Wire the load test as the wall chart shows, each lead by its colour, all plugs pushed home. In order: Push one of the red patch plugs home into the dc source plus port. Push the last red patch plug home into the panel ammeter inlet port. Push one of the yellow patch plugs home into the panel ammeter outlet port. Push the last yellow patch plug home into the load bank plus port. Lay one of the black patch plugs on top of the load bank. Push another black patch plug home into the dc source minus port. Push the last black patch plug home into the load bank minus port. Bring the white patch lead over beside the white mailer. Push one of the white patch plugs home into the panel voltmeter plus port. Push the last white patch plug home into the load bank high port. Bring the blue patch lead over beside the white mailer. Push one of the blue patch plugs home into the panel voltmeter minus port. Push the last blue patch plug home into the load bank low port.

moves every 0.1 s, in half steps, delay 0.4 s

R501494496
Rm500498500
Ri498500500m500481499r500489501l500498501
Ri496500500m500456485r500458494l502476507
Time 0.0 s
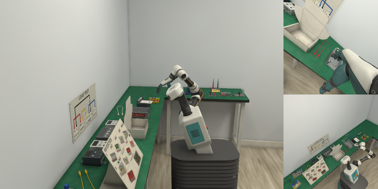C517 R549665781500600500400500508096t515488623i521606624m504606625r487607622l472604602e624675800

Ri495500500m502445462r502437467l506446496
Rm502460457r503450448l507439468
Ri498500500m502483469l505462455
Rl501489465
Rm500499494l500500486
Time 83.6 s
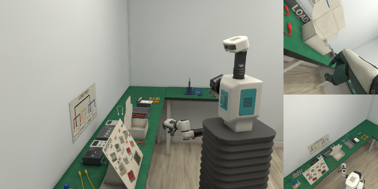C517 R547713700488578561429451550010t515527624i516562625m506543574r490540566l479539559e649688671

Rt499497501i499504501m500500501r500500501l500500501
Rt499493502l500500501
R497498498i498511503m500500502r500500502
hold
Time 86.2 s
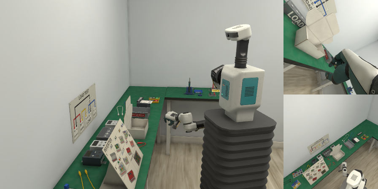C517 R548698700487577562427450547008t515530624i515563625m506544574r490541566l478539559e650672672

B507466550
B509459560
B511455568
B512451573
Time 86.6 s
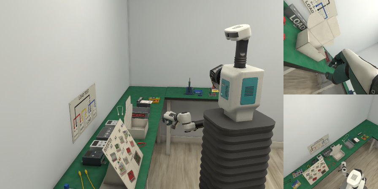C517 R542698699484577562425450544008t515530624i515563625m506544574r490541566l478539559e646672677

B513449577
B513449577
B513449577
B512451574
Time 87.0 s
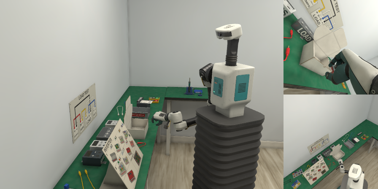C517 R520698698474577558419450530008t515530624i515563625m506544574r490541566l478539559e626672693

B512454569
B510458563
B508464554
B507470544
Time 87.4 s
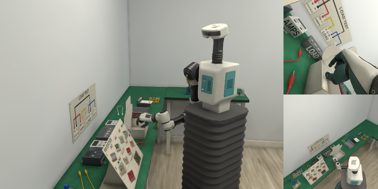C517 R492698689462577550414450511008t515530624i515563625m506544574r490541566l478539559e597673708

B505478532
B502487520
hold
hold
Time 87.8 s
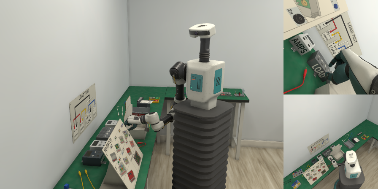C517 R471698677453578542413450494008t515530624i515563625m506544574r490541566l478539559e571673716

hold
hold
hold
hold
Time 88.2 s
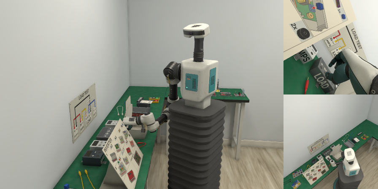C517 R464698672450578539414451488008t515530624i515563625m506544574r490541566l478539559e562673717

hold
hold
hold
R513504500509488502500
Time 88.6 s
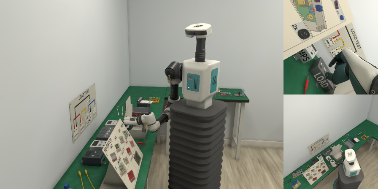C517 R465698672450577539414450489008t515530624i515563625m506544574r490541566l478539559e561672718

R523512503516474505500
R535518507524464505500
R542520507526458505500
R549520505529456505500
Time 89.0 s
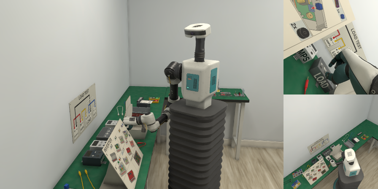C517 R465698672450577539414450488008t515530624i515563625m506544574r490541566l478539559e561672718

R550520503529454505500
R552522505529452505500
R554524506532452504500
R552524507532454504500
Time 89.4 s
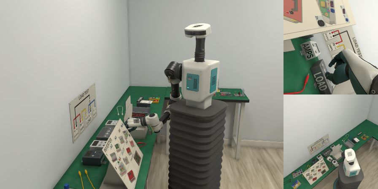C517 R470701673441571538420451466008t515530624i515563625m506544574r490541566l478539559e567667728

R551526509530454503500
R549528512532454502500
R545530517532454502500
R537532521530454503500
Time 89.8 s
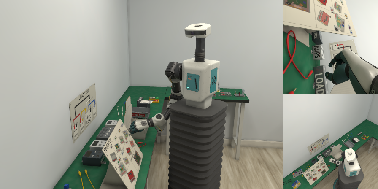C517 R481706675425560529441461429008t515530624i515563625m506544574r490541566l478539559e571657741

R530530523528458504500
R521526521522466501500
R515520517517474501500
R507510508510486500500
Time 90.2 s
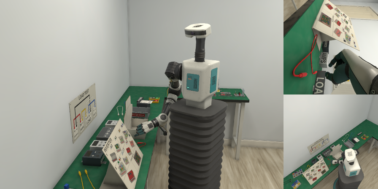C517 R491712677417553516469478408008t515530624i515563625m506544574r490541566l478539559e566646752

R502502501
hold
hold
hold
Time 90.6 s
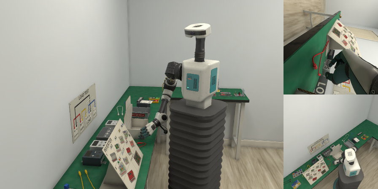C517 R495717681413550504491492401008t515530624i515563625m506544574r490541566l478539559e557639758

hold
hold
R499496494
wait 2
R501498498
hold
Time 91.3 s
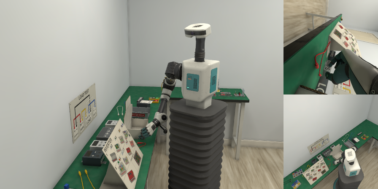C517 R496718682413550502495495400008t515530624i515563625m506544574r490541566l478539559e556638758

R503506500500496500500
R504518501500492500500
R506528502502488501500
R506530502501486498500
R506528502501490498500
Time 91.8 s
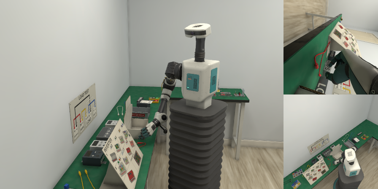C517 R496718682413550502495495400008t515530624i515563625m506544574r490541566l478539559e556638758

R503528500
R501524498500498500500
R501518496
R501510498
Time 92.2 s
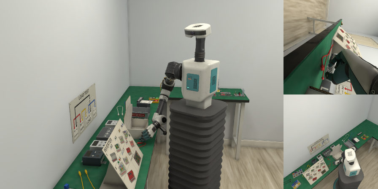C517 R497724683414550495504496400008t515530624i515563625m506544574r490541566l478539559e554639758

R500504497
hold
hold
hold
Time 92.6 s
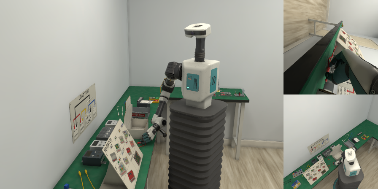C517 R497729683414550493505495400008t515530624i515563625m506544574r490541566l478539559e554642756

R500498497t501500501
R500500497
R500502497t502500501
hold
Rt502507500i500495500
hold
R498502499t502508499i501494500
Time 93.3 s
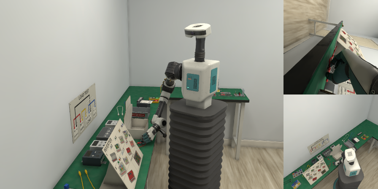C517 R497729683414550493505496400008t514530625i515563625m506544574r490541566l478539559e554643755

Rt502508499i501493499
Ri501492499
Rt502503499i501495498
Rt502506498i501491497m500500498r500500498l501500499
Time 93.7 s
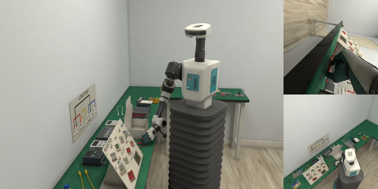C517 R497729683413550493505495400004t513533625i515562626m506544574r490541566l478539559e554643755

Rt502507497i502490496m500500497r500500497l501500497
Rt502508498i502489497m500500497r500500497
Rt502507498m500500497r500500497l501500497
Rm500500497r500500497
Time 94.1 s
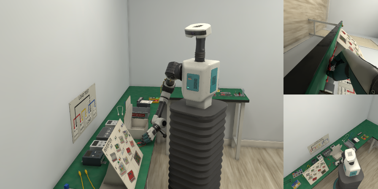C517 R497729682413550493505495400000t513537625i515560627m506544574r490541566l478539559e554643755

Rm500500497r500500497l500500498
hold
Rm500500497r500501497l500501498
hold
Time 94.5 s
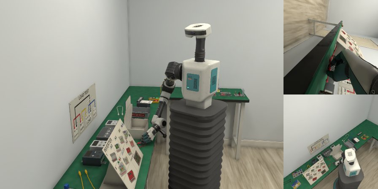C517 R497729682413550493505495400000t514537624i516560626m506544571r490540563l479539556e554643755

R500498497500500500500t502509497i502488496m500500497
R500494500t502514495i503482494r499501499l500501499
R500490500503500500500t503517494i504480493m500501498r499501498
R500484500t502513496i502486495m500501498l500501499
R501482498t502509498i501491497r500501498l500501499
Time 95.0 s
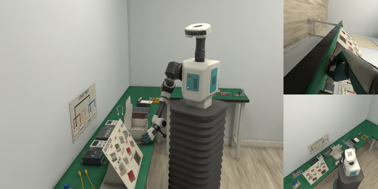C517 R497729682413549493505495400000t514537624i516559626m507544566r490541559l479540553e554643755

R501486498t502509497r500501499
Ri501492497
hold
hold
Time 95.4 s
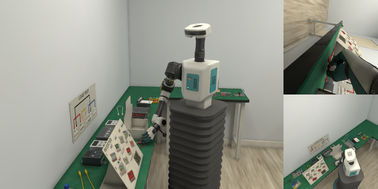C517 R497728683414550493505496400000t514537624i518558626m507545564r490542557l478541552e554642756

hold
R501476498498504506500
R501452496496510512500
R493430487491520518500
